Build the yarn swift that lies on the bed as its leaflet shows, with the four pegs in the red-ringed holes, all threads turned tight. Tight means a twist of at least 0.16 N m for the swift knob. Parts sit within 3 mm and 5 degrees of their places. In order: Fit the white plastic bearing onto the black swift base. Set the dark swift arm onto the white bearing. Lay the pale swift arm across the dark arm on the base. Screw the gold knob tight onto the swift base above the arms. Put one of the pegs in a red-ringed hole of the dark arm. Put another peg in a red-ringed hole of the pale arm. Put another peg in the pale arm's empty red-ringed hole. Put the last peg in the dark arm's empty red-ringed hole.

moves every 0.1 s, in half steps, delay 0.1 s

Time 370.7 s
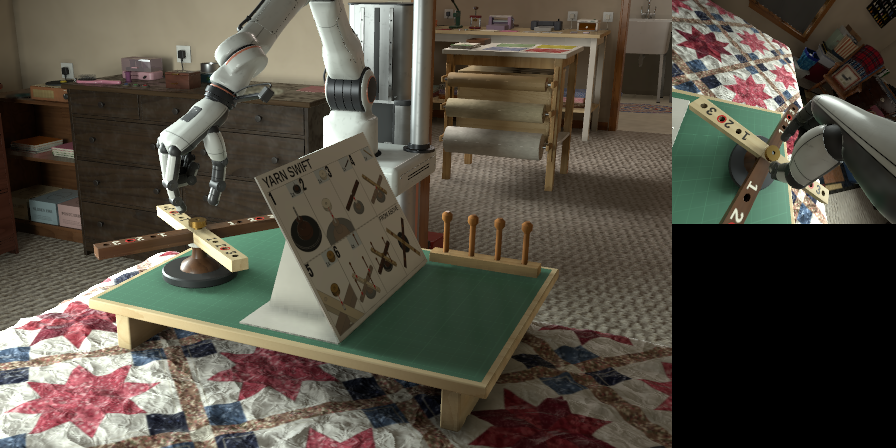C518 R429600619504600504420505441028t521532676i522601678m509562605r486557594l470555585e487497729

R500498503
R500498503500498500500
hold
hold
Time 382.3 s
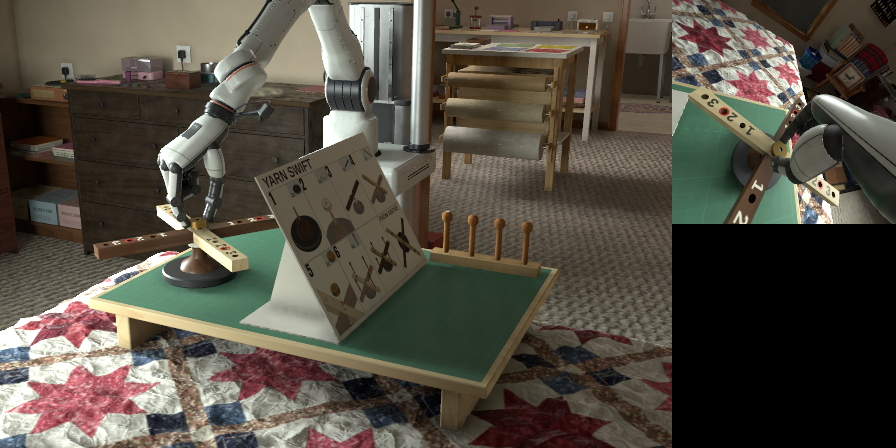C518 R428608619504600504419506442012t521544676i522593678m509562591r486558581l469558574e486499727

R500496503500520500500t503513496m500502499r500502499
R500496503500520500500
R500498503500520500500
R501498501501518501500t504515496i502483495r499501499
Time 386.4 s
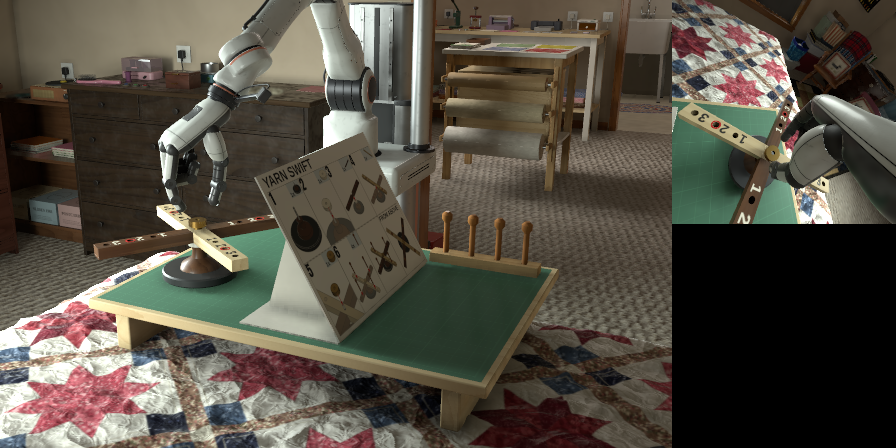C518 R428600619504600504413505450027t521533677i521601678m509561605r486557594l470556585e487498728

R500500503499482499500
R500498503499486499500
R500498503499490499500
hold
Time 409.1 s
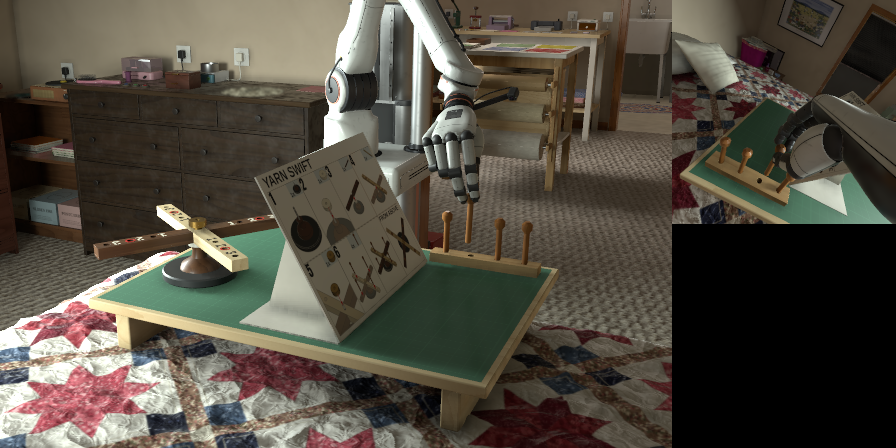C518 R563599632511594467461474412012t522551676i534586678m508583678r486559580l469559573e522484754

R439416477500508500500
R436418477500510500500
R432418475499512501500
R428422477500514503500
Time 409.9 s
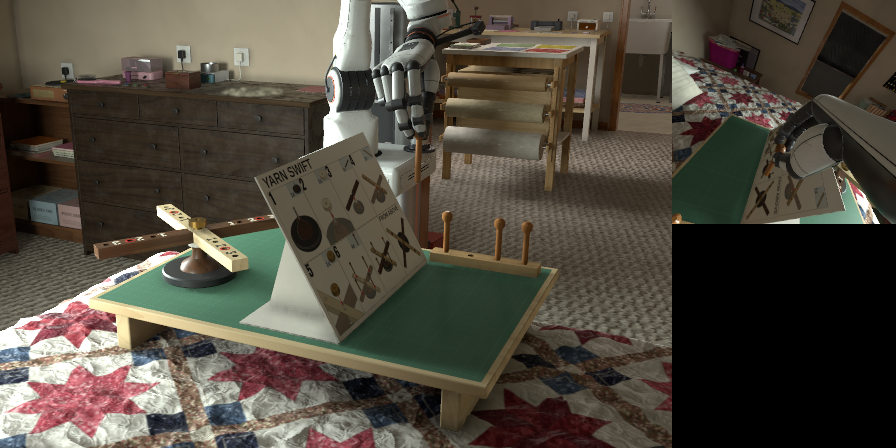C518 R534564621506594465447473419012t522551676i534586678m508583678r485560580l469559572e512481765

R417436480499518501500
R413440482499518501500
R409444483499516501500
R406452486499516501500
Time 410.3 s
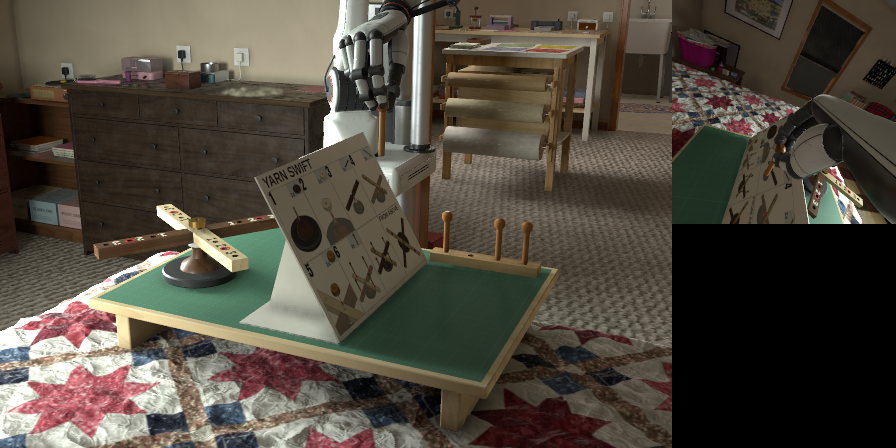C518 R516550616502593464438473426012t522551676i534586678m508583678r485560580l469559572e510480766

R402458487499518501500t500518494
R400468491499518501500
R397478494499516501500
R394490493499516501500
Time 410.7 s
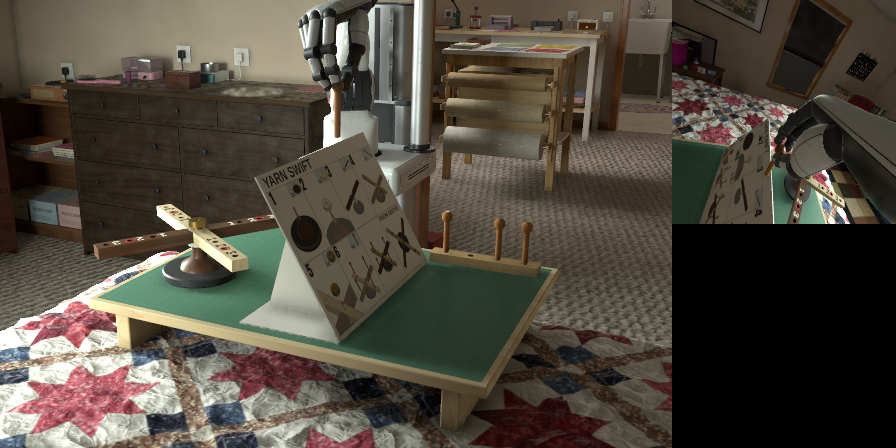C518 R495541613497593464429473435012t521551676i534586678m508583678r485560580l469559572e508481764

R393502495500518503500
R394516496501518501500
R397524496499516501500
R402534497499516501500
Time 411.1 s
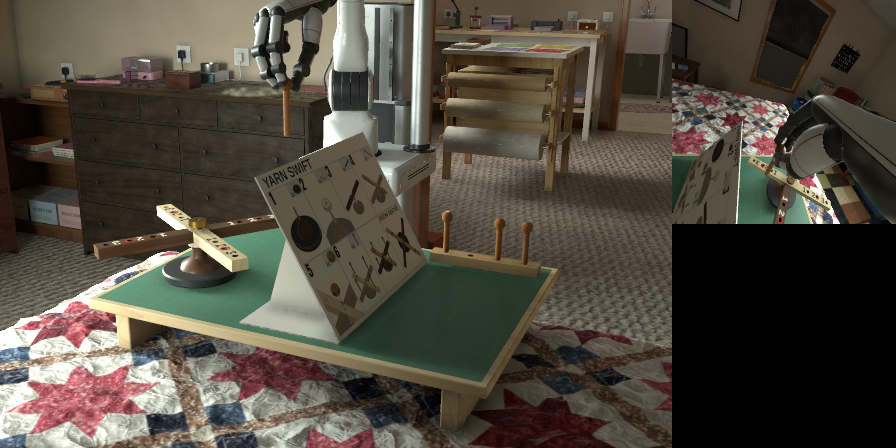C518 R471542611493594466422474443012t521551676i534586678m508583678r485560580l469559572e505482759

R404540498499518501500
R405546497500518503500
R408550494500516503500
R410554493500516503500
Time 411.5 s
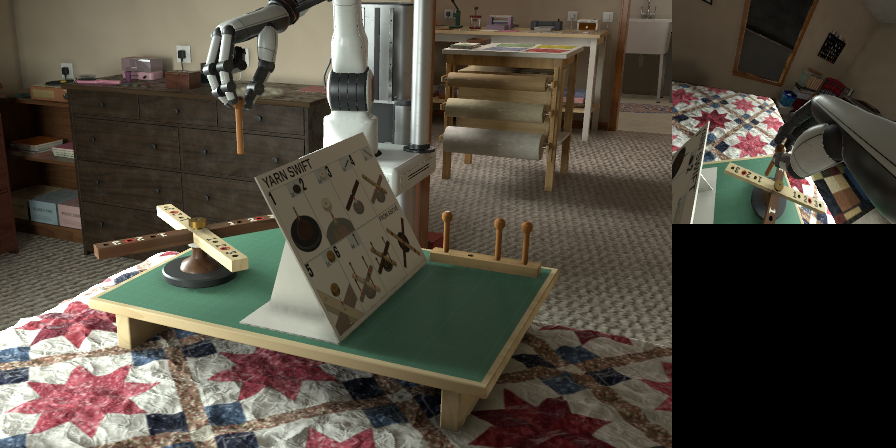C518 R450550610490594467416474453012t521551676i534586678m508583678r485560580l469559572e501484751

R411554491499516501500
R411556491499516501500
R411556489500516503500
R413556487500514503500
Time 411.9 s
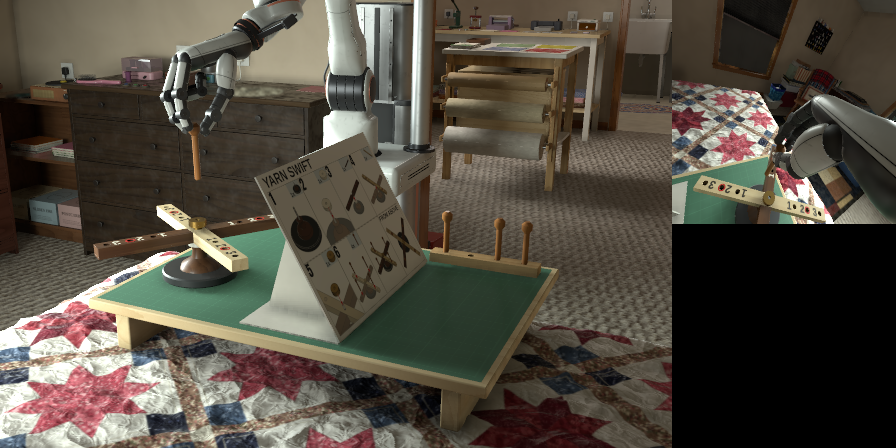C518 R430563608486594469411475463012t521551676i534586678m508583678r485560580l469559572e495489741

R416556485499510501500
R419554485499506501500
R424550485500506503500
R437540484
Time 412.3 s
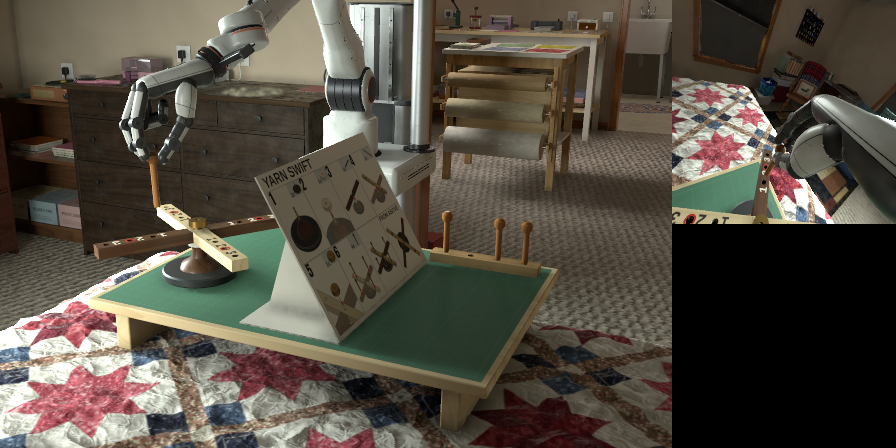C518 R411575605484594471408475470012t521551676i534586678m508583678r485560580l469559572e487496731

R451534485
R468528491
R486524496
hold
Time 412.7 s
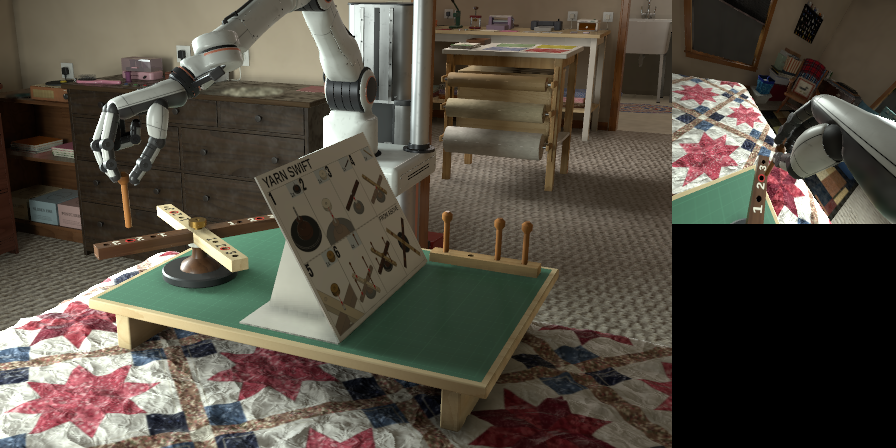C518 R399583602483594472408475471012t521551676i534586678m508583678r485560580l469559572e481503724

R501502501
hold
Rt500517494i498489496
hold
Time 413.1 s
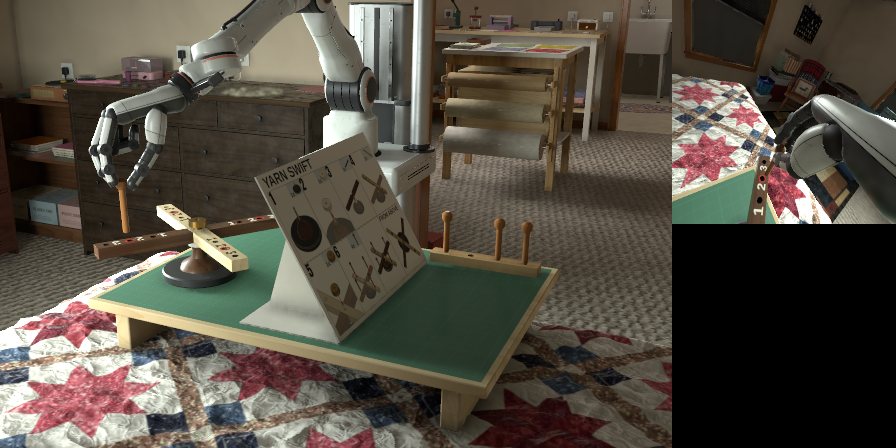C518 R399585601482594471408474471012t521551676i534586678m508583678r485560580l469559572e481504724

hold
hold
R501500501
R503502503497500500500
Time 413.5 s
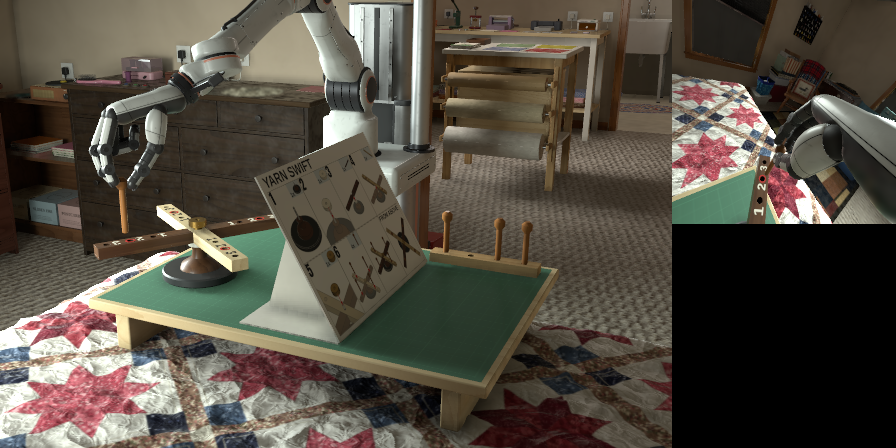C518 R399585601482594471408474471012t520550676i533585677m508583678r485560580l469559572e481504724

R507504505496500501500
R507502505496500501500
R507504505494500500500
R505504506
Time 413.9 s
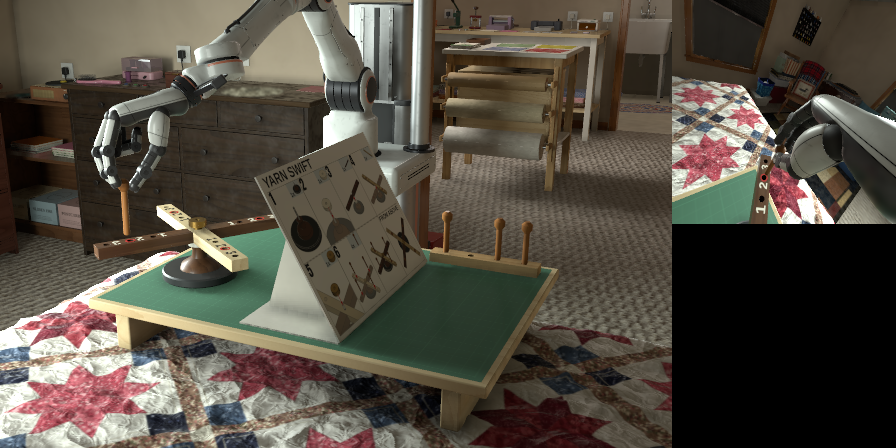C518 R400586601482593469408473472012t520550676i533585677m508583678r485560580l469559572e482503724

R505506506497500500500
R503506503
R501508501
R499508501
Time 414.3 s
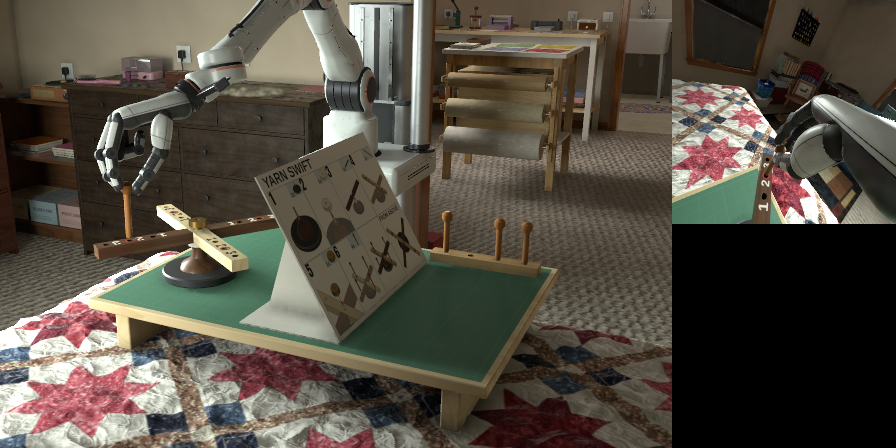C518 R401588602482593467408472473012t520550676i533585677m508583678r485560580l469559572e482502725

R500508503
R500510503
R501510501
R501510501
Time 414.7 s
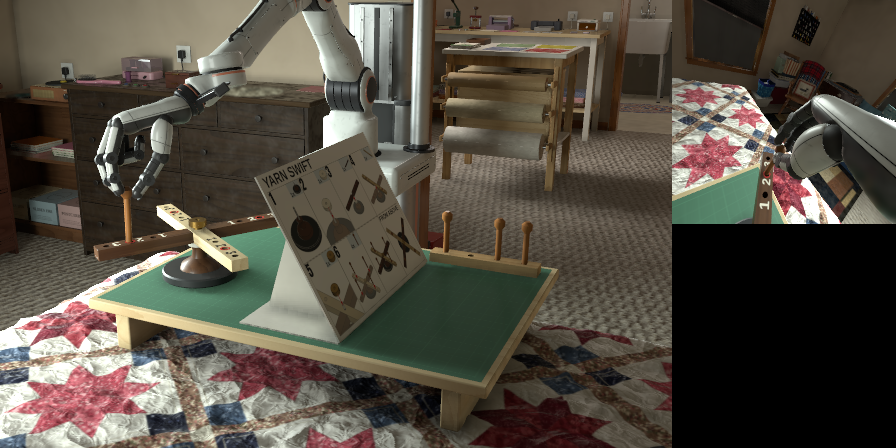C518 R400590602482593467408472473012t520550676i533585677m508583678r485560580l469559572e482503724

R500510503
R500498503
Rt502518495
hold
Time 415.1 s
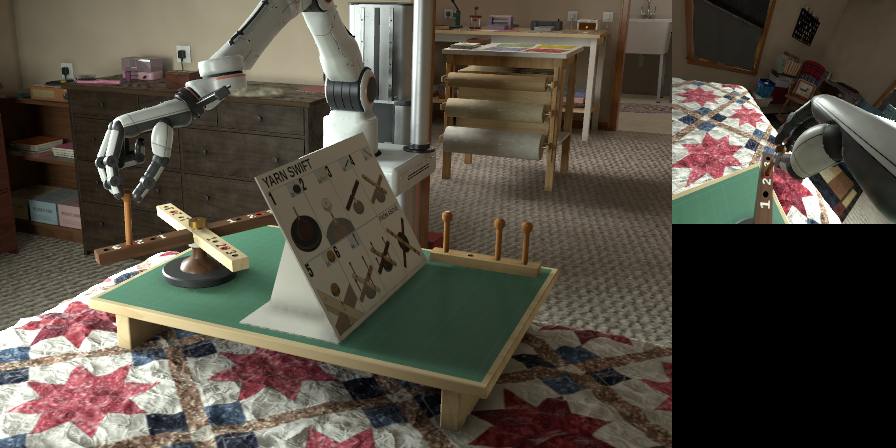C518 R401591602482593467408472473012t520550676i533585677m508583678r485560580l469559572e482503724

hold
hold
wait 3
R501502501
R501506501500502503500
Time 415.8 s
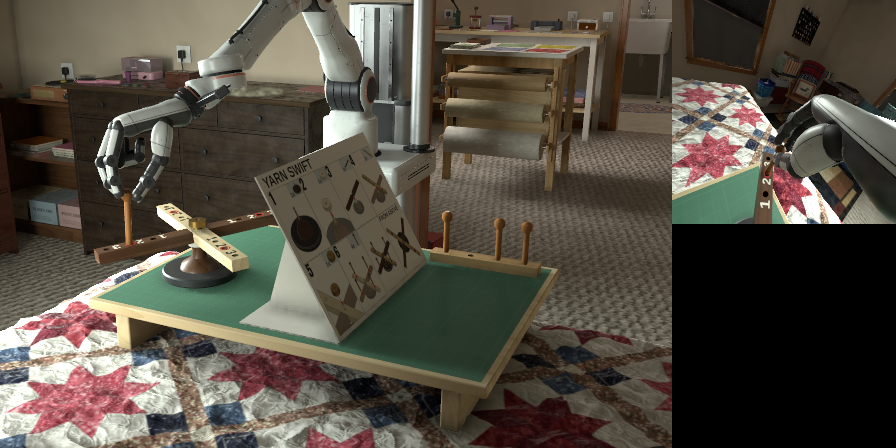C518 R401591602482593467408472473012t520551676i534585677m508583678r485560580l469559572e482503724

R501508501
R500510503500500500500
R500498503
hold
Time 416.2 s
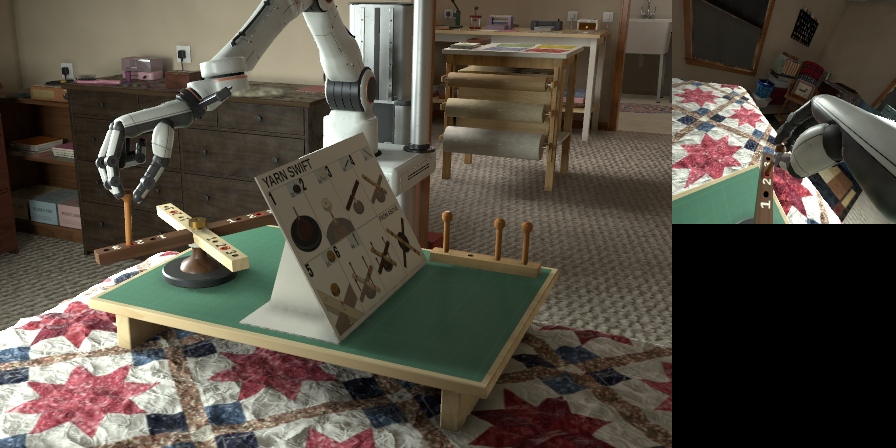C518 R401591602481592467408471473012t521551676i534585677m508583678r485560580l469559572e482503724

hold
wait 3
R500488503
R499478501
R497472503
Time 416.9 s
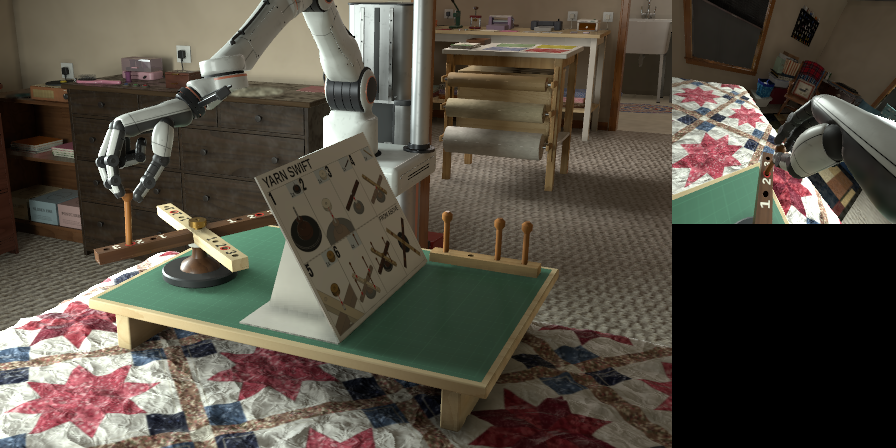C518 R401590602481593467408472473012t521551677i534585677m508583678r485560580l469559572e482503724

R497476503
R494482503
R493490501
hold
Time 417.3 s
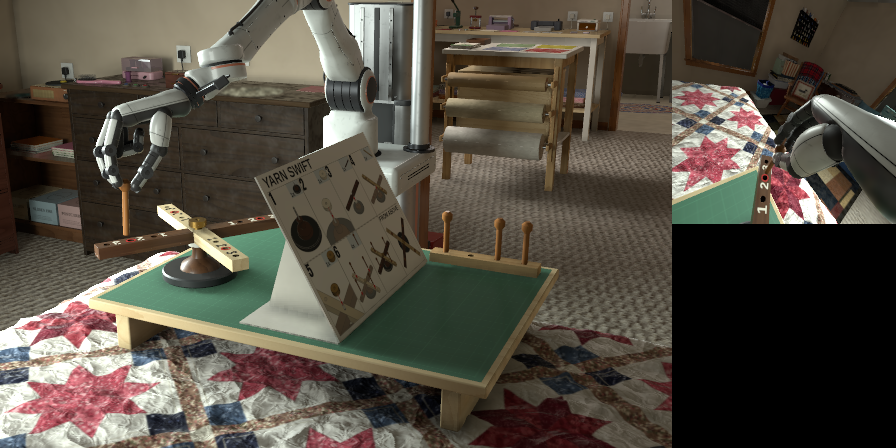C518 R400586602481593467408472473012t521551677i534585677m508583678r485560580l469559572e482502725

R499496501
hold
R500496503
hold
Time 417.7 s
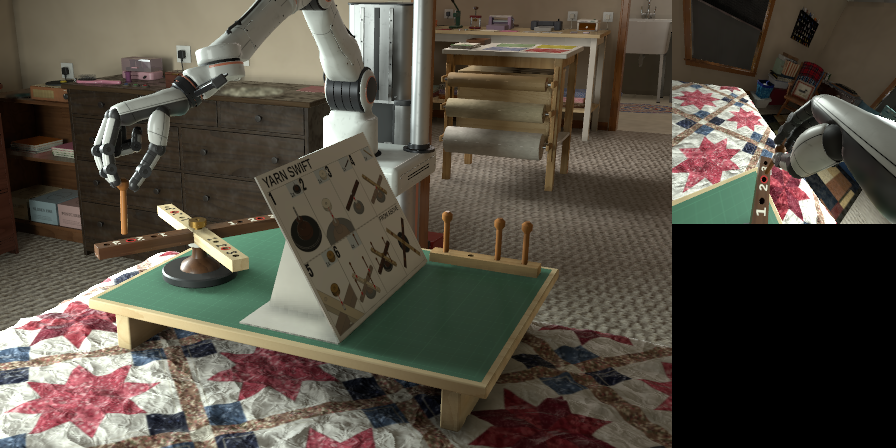C518 R399585602481593467408472473012t521551677i534585677m508583678r485560580l469559572e482502725

hold
R503498503501500499500
R503500503502500496500
R506502503503500494500
R506504503503500494500
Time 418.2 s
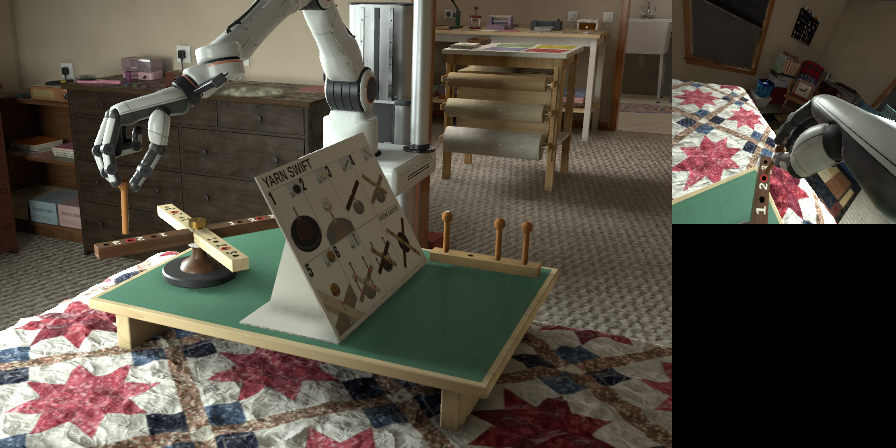C518 R400585602482593468408473473012t521551677i534585677m508583678r485560580l469559572e482502725

R506504503t503518494i498489496
R503508503501500499500
R500510503
R499510501
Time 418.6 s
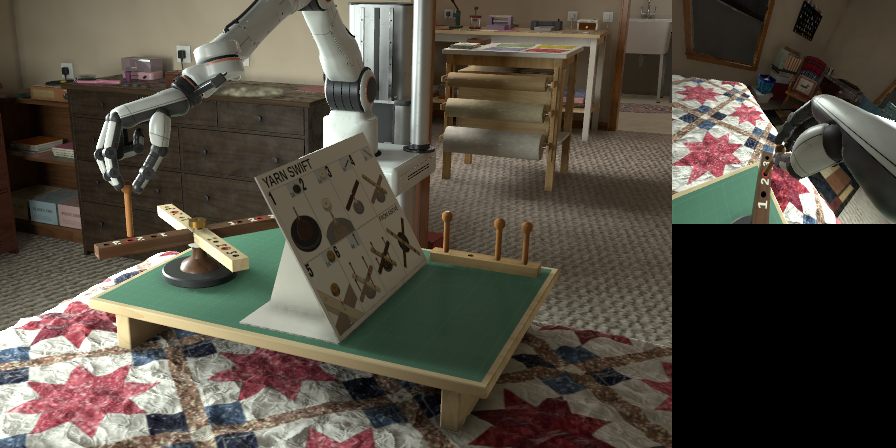C518 R401587602485594469407476473012t521550677i534585677m508582678r485560580l469559572e481503725

R500510503
R500508503
R501510501
R501510501
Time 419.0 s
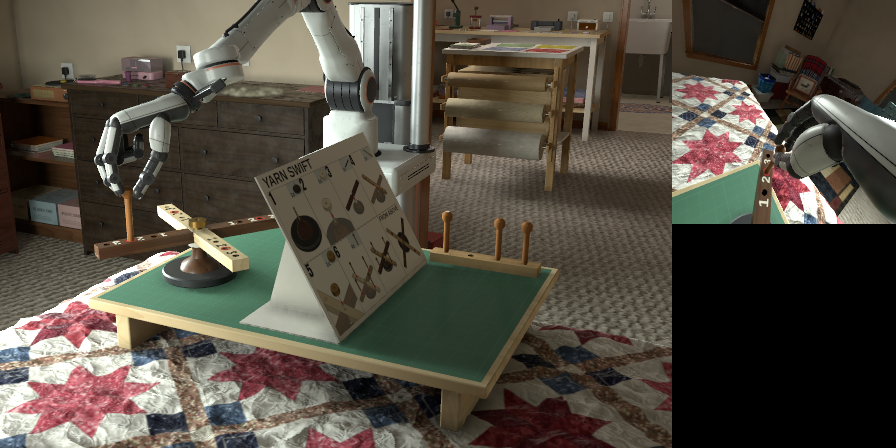C518 R401590602485594470407476472012t521550677i534585677m508582678r485560580l469559572e481504724

R501510501
R500508503
R500506503
R500502503
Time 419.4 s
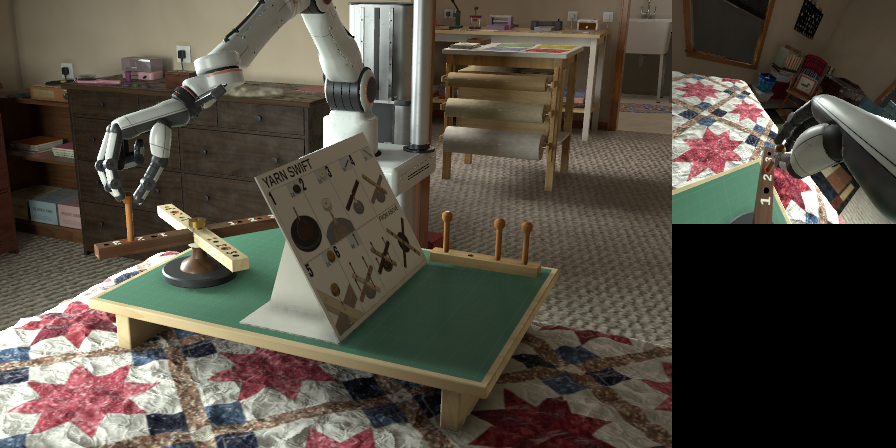C518 R401592602485594470407476472012t521550677i534585677m508582678r485560580l469559572e481504723

hold
hold
Rt502515495i498491497m500494497
Rt501506498i499496499m500498499
Rt500499500i500501500m500501500
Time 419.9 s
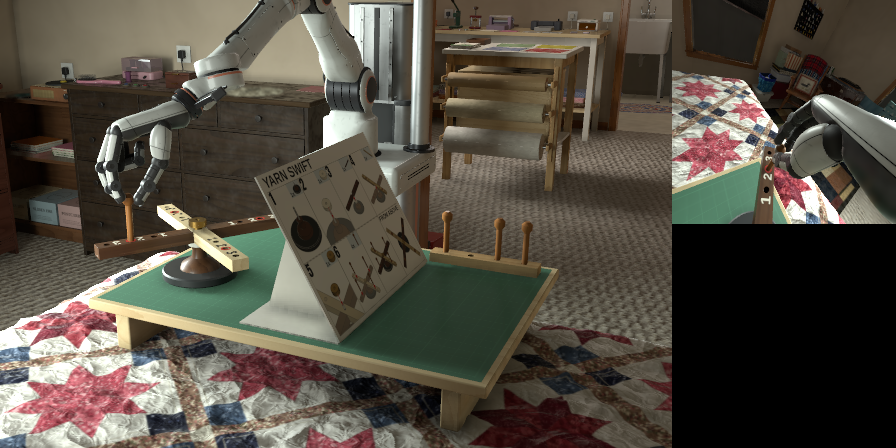C518 R401593602485594470407476472012t521550677i534585677m508582677r485560580l469559572e481504723

Rt500499500
Rt500499500i500502500m500502500
Rt500498500i500502500m500502500
Rt500495500i500505500m500505500r500500501l500500501
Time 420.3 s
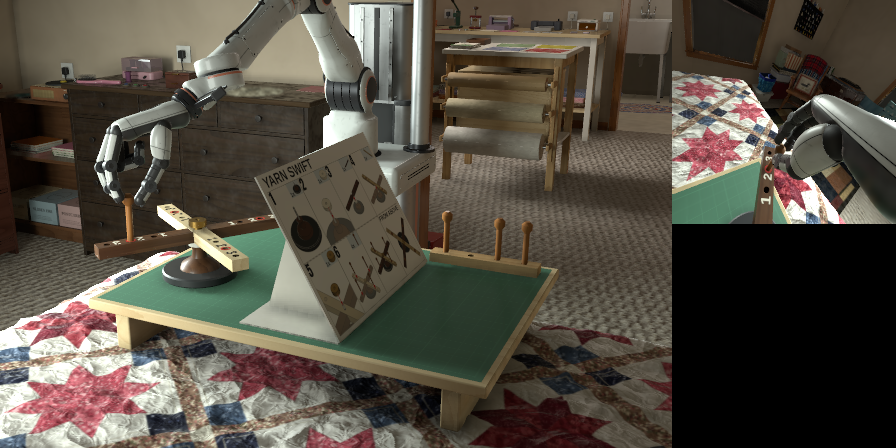C518 R401593602485594470407476472017t521548677i534587678m508584678r485560580l469559572e481504723

Rt500489500i500511500m500511500r501497504l500499502
Rt500491500i500508500r500497509l501497507
Ri500504500r500499506l501498505
Ri500499500m501501500r500499504l502497505
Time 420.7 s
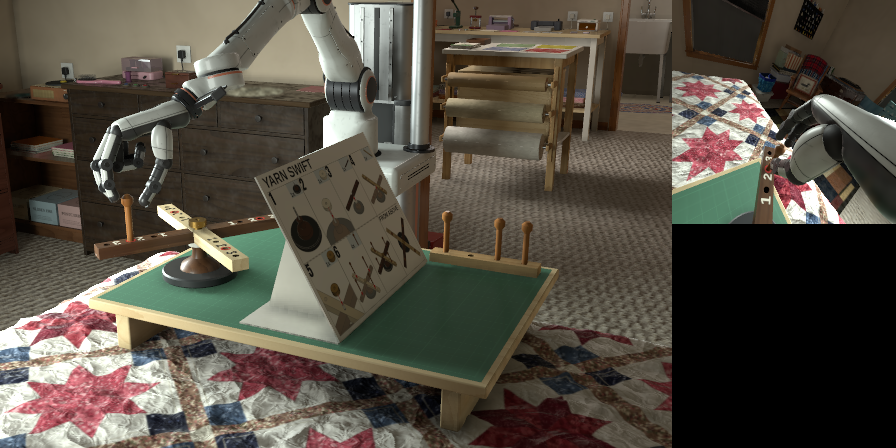C518 R401593602485594470407476472036t521538677i534597678m508595678r486557586l469557577e481504723

Rr500500503l501499506
hold
Rt501500500r500500503
Rr500500503
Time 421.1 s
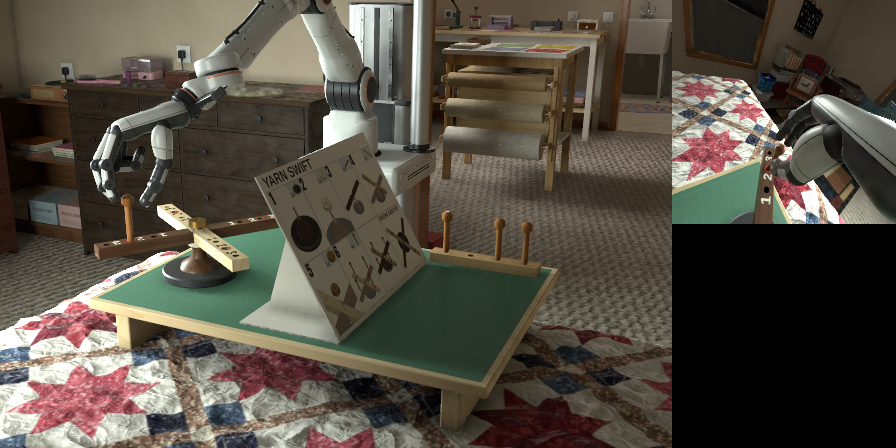C518 R401593602485594470407476472036t521537677i534595678m509595678r486557590l470555584e481504723

Rr500500503l500500501
Rr500500503
R500496503t500501500m500499500
R503486506t500503499
R505472512t500501500
R513456515t500503499
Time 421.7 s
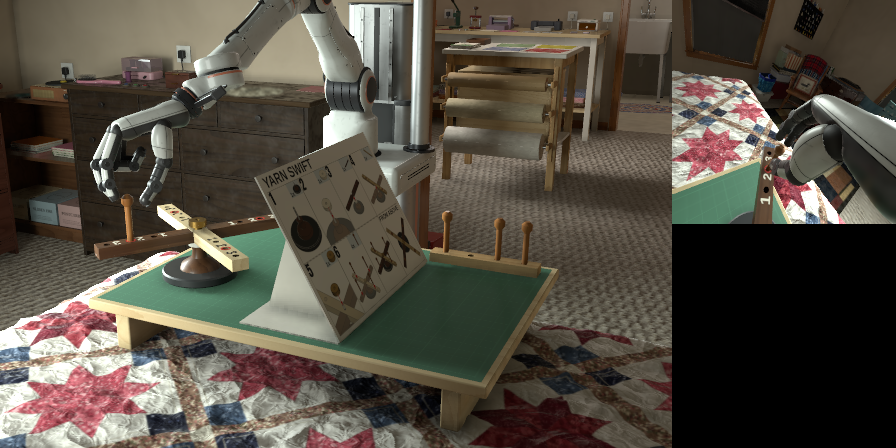C518 R401592603485594470407476473035t521538677i534595678m509594678r486557594l469555585e481504724

R525446518t500506499i499498500m500498499r500500497l501501498
R546440518t501511498i499496500m499496499r500500496l501501496
R567440517i499496499r500500496
R584444515500496500500t500494501i501501500m500502501r500500502l500499502
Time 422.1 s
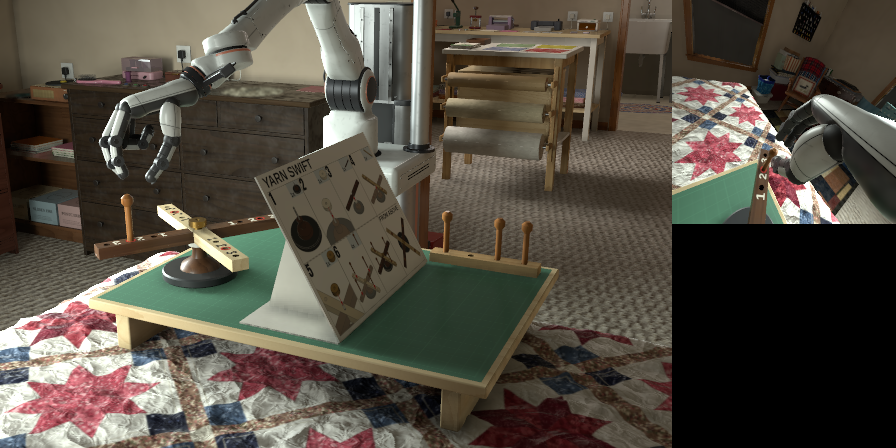C518 R406581606485594469407476473027t522545675i533594678m509592677r486557592l470556583e485498730

R591448514501494499500l500500503
R594456515501492499500t499491502
R597460515501490499500l500500501
R600466515501488499500
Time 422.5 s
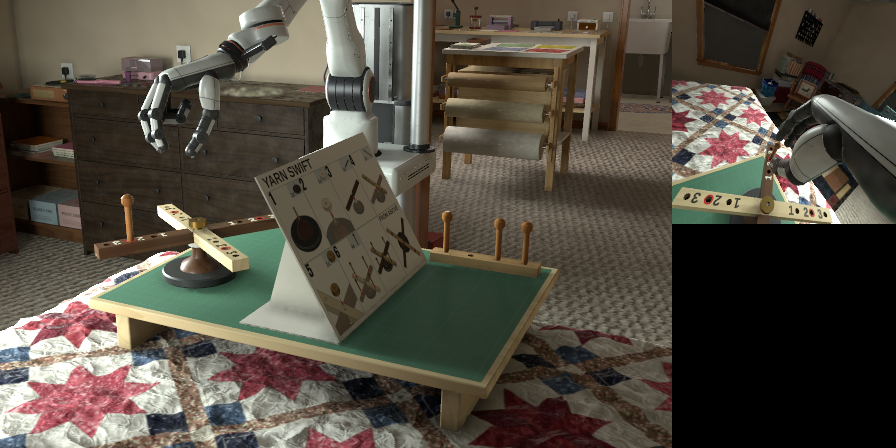C518 R426570609485594468408475469033t522540676i534594678m509594678r486557593l470556584e494490739

R601470513501486499500
R603474515503484497500
R601478516504482499500
R605482515501482499500
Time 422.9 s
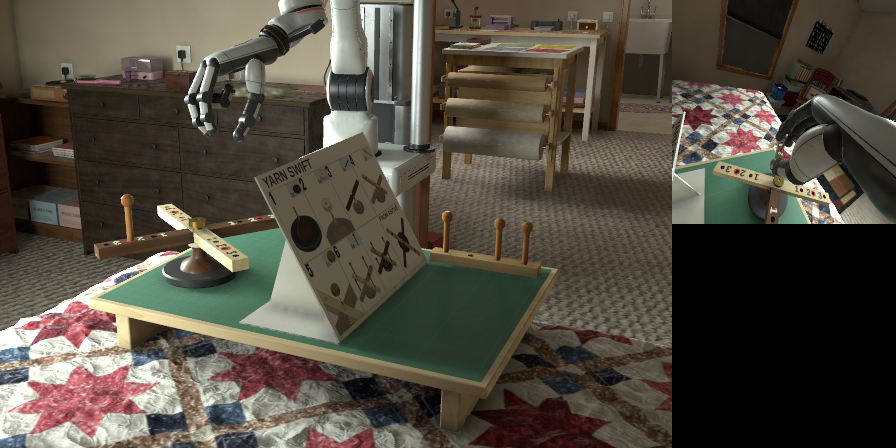C518 R448563611488594467412475461034t521539677i534594678m509594678r486557594l469555585e501485748

R607486514501482499500
R604490514501482499500
R604494514501482499500
R605500515501482499500
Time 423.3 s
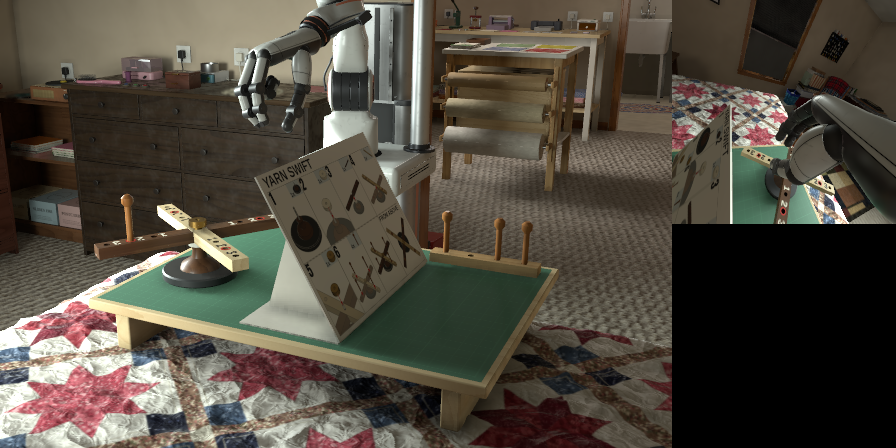C518 R471560614492594466418474449034t521539677i534594678m509594678r486557594l469555585e506482756

R605502515501482499500
R605506515501482499500
R605510515501482499500
R607512514501482499500
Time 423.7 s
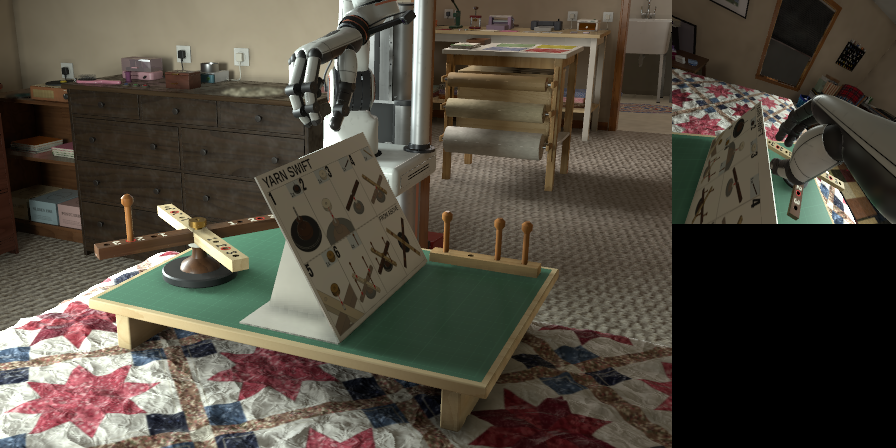C518 R494560617495594466425474440034t521539677i534594678m509594678r486557594l469555585e509481762

R604516514500482497500
R601520513500480497500
R601524513501480499500
R600526512501482499500
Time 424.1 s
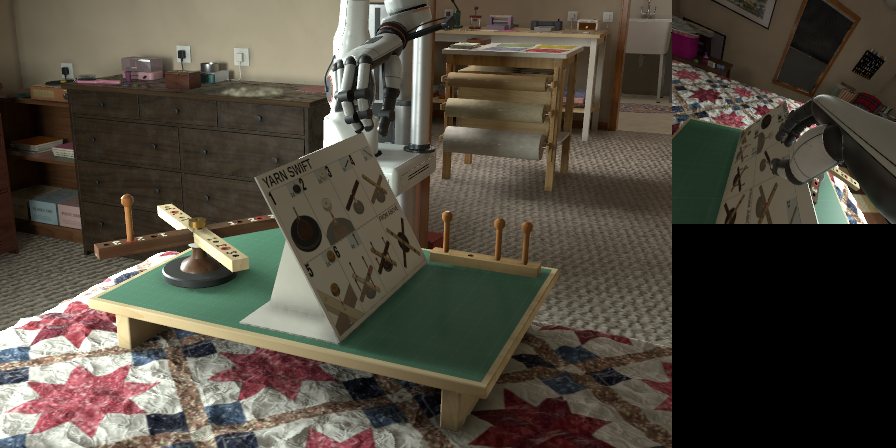C518 R517564619500594465433474430034t521539677i534594678m509594678r486557594l469555585e511481763

R600528512501482499500
R598532513500482497500
R597536515499482499500
R596538513500482500500
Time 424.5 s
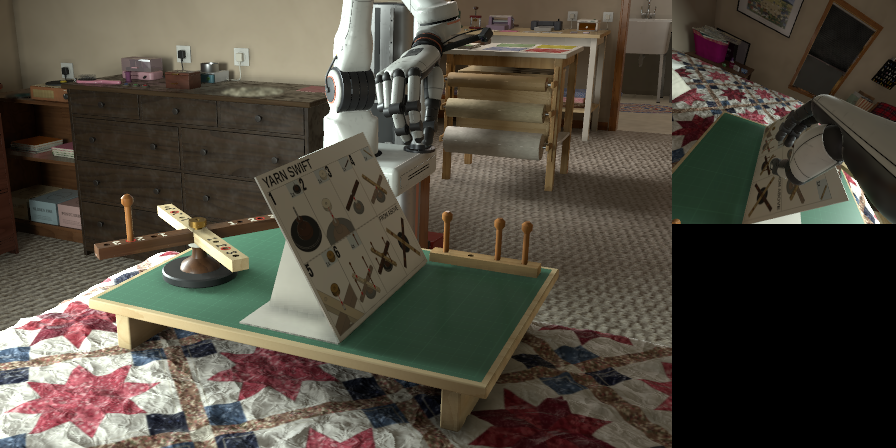C518 R539570622504594466443474422034t521539677i534594678m509594678r486557594l469555585e514481761

R597540512501482499500
R594544509500484497500
R590548510499484499500
R590552510499486499500
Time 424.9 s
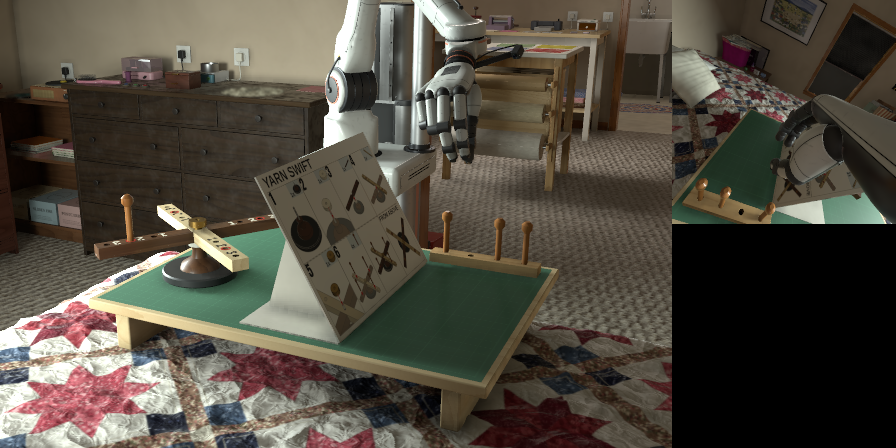C518 R560579624507594467453474416034t521539677i534594678m509594678r486557594l469555585e520483756

R586554508500490497500
R580556505500492497500
R572558502499494499500
R555554498499496499500
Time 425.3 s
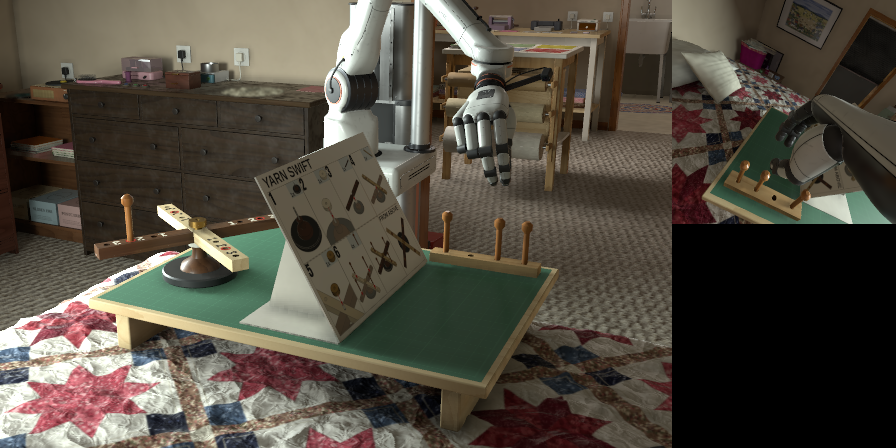C518 R580592626510594467460474412034t521539677i534594678m509594678r486557594l469555585e529488749

R538548498
R523538495
R509528495
R502514496
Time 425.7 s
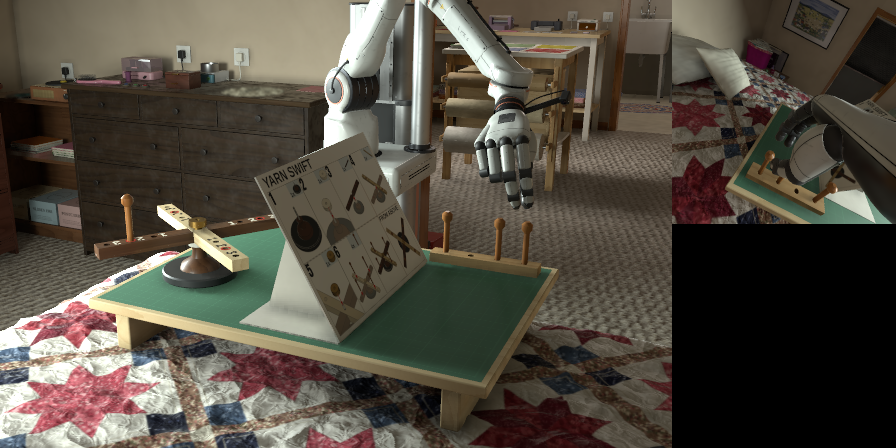C518 R590603625511594467461474412034t521539677i534594678m509594678r486557594l469555585e537493743

hold
hold
hold
hold
R499516493
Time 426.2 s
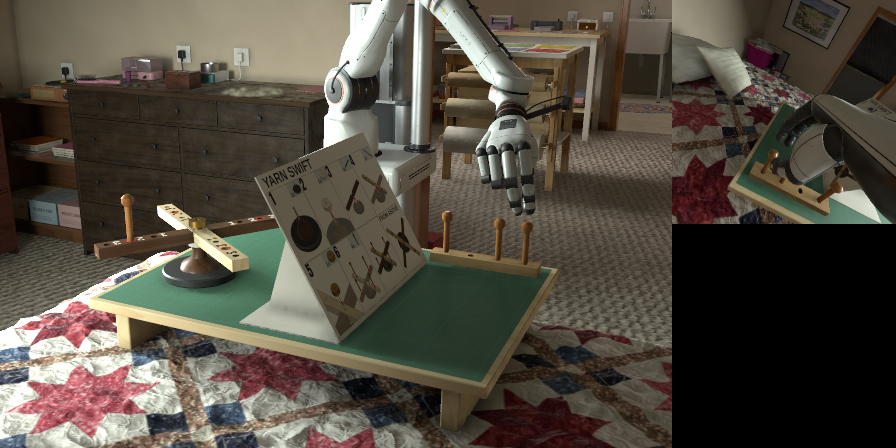C518 R590605624511594467461474412034t521539677i534594678m509594678r486557594l469555585e538494742

R501532486501500501500
R501538486
R502528490
R502516496
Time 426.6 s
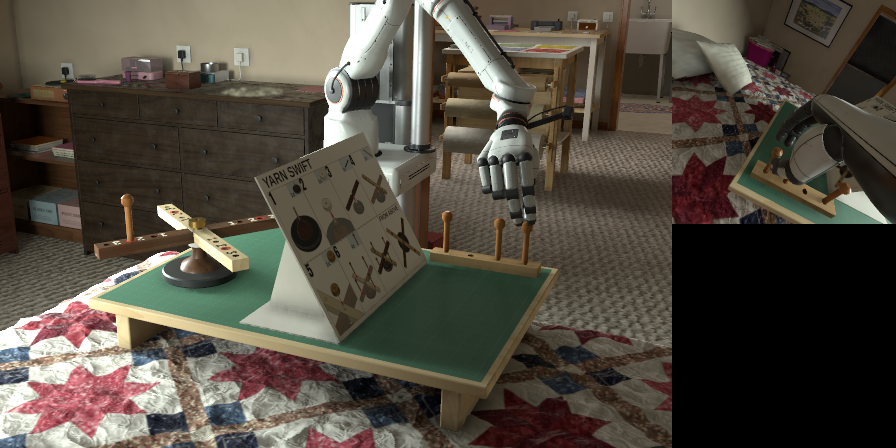C518 R590611622510594468462474411034t521539677i534594678m509594678r486557594l469555585e540497738

R500504500
hold
hold
Rt500504500i500499501m500497500
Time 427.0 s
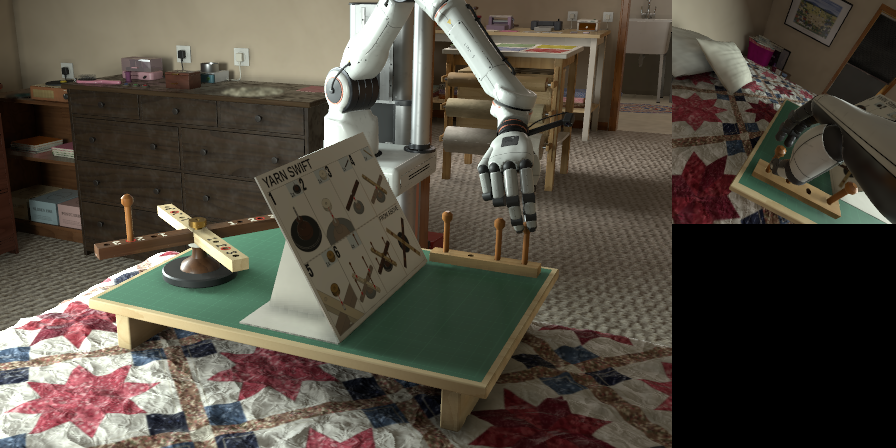C518 R591613621510594468462474411034t521539677i534594678m509594678r486557594l469555585e541498737

Rt500510500i500493501m500492500
Rt500513500i500489500m500488500
Rt500511500i500486500m500488500
Rt500505499i499496499m500498499l501500499
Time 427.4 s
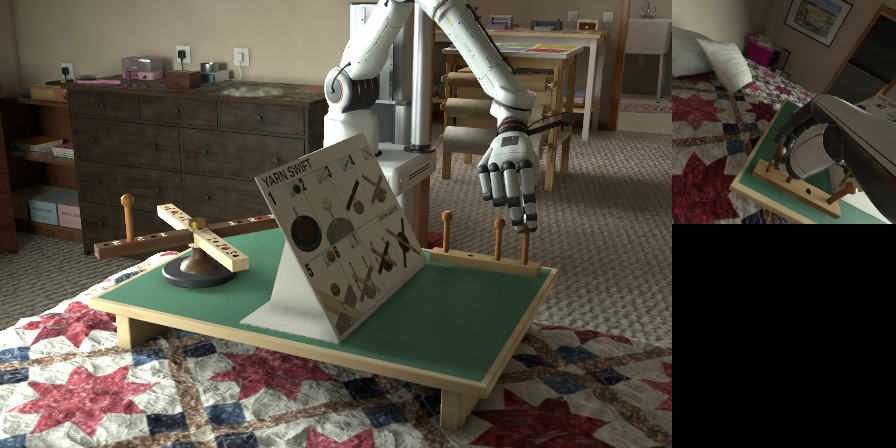C518 R591613621510594468462474411016t521549677i534587678m509585678r486557594l469555585e541498737

Rt501511496i498495498m500497498r500500496l501501497
Rt502519492i498493496m499494495l501501496
Rt502519493i498491496r500500496
Rt502519494i498489497m499491497r500500496l501501496
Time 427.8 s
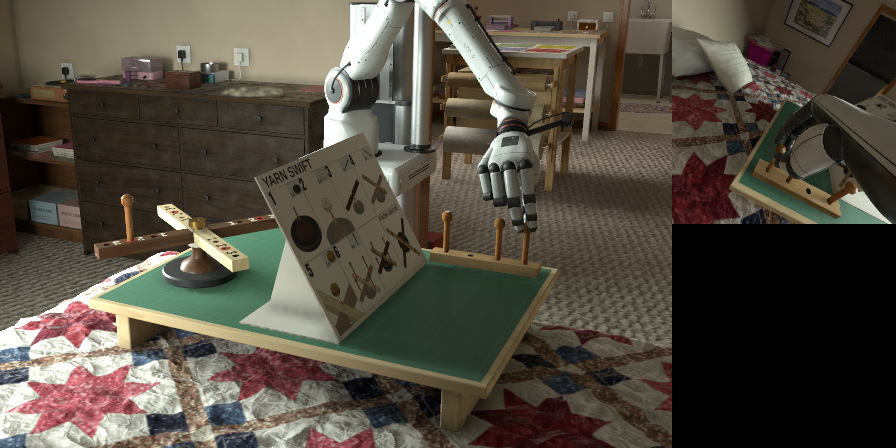C518 R591613621510594468462474411012t521551676i534586678m509584677r486557590l470556581e541498737

Ri498488497r500500496
Rr500501496l501501497
Rr500501496l500501497
hold
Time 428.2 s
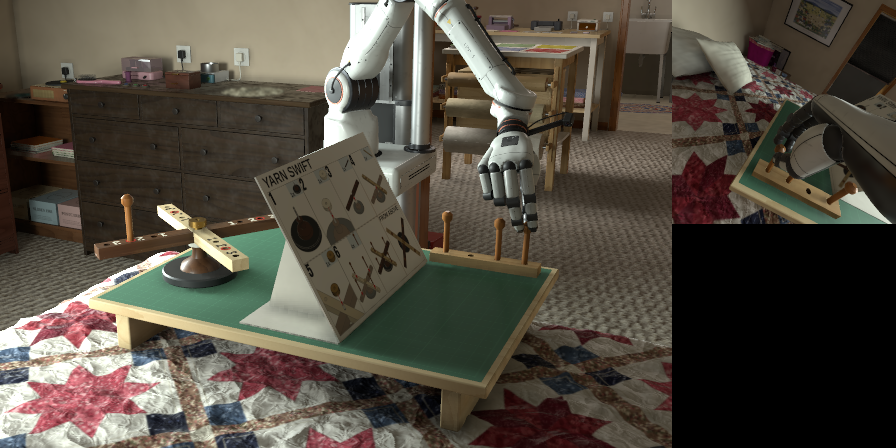C518 R591613621510594468462474411011t521551676i534585678m508582677r486558586l470558577e541498737

R499496501r499501496l500501497
R499482501
R499466501r499501497l500501497
R493450498
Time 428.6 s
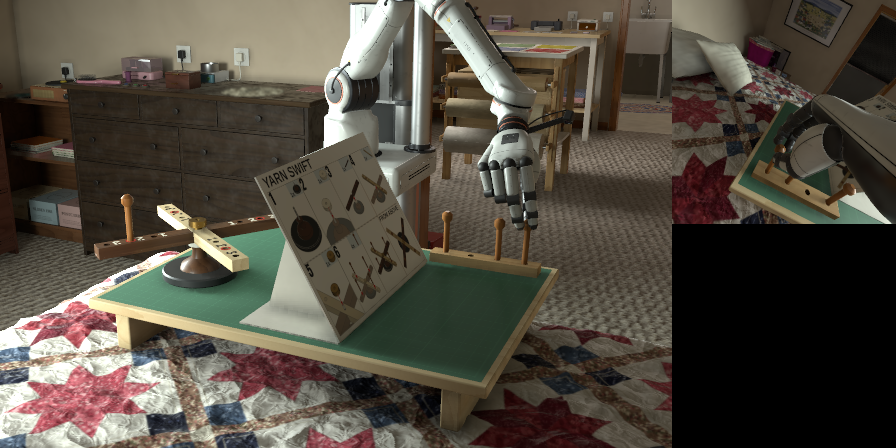C518 R591611621511594468462474411011t521551676i534585678m508582677r486558582l470559574e541498737

R483438494m500494497r500502498
R465430486
R450422478500502500500
R440422476500506500500
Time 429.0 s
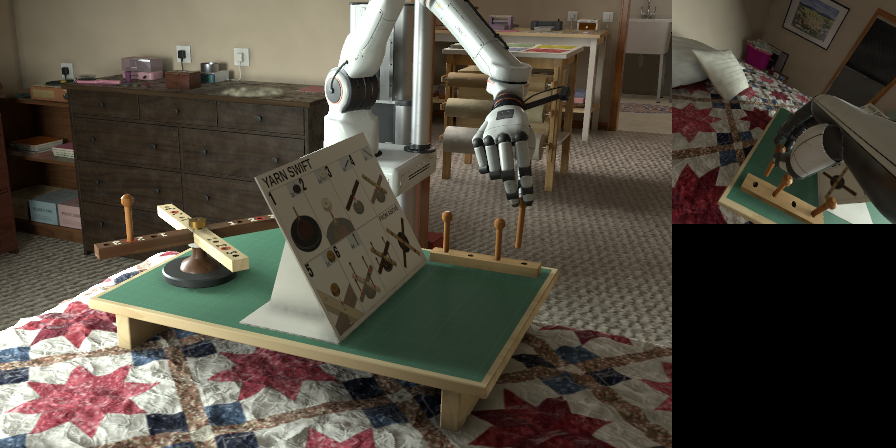C518 R585597618510594468461474412011t521551676i534585678m508582677r486560580l469559572e536493741

R435422476500508500500
R432422475500512500500
R429424475500514500500
R426426478499516501500
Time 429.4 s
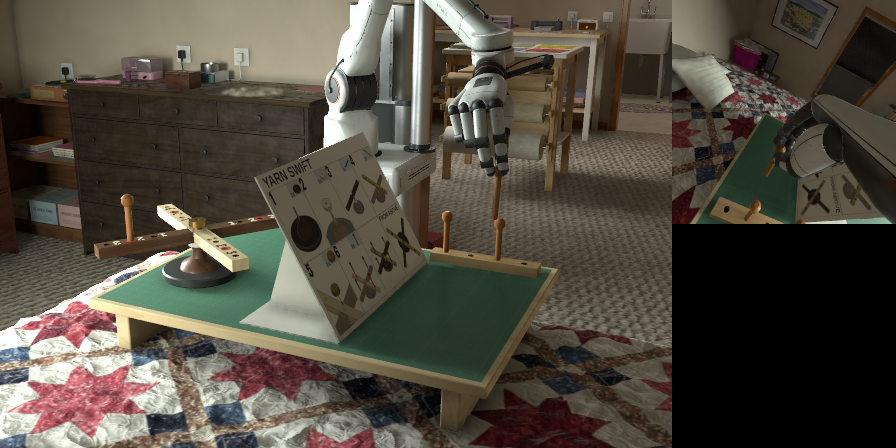C518 R571580612509594467455474414011t521551676i535585678m508582677r486560580l469559572e528489745

R423428481499516501500
R422430482499516501500
R420434483500516500500
R419436485500516500500
